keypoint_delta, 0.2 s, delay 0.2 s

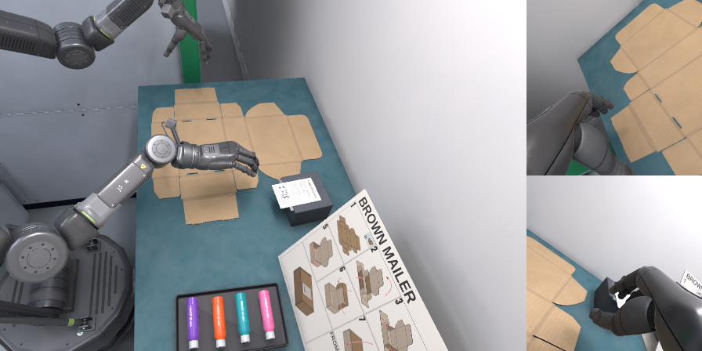R 5 704 570, 53 84 11, 82 -54 17, 39, tips 37 32 124, 22 85 129, 2 86 129, -15 81 125, -32 81 111. L -178 625 930, -25 97 -6, -94 -26 -21, 96, tips 15 12 123, 21 -106 124, 4 -106 125, -13 -107 122, -28 -104 102. Base. Camera 1671, 7 79 61, 100 -9 0

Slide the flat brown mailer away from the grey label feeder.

R500500500527482506473518494t507521492i500494500m501482499r502480497l502480500 L500500500 B500500500
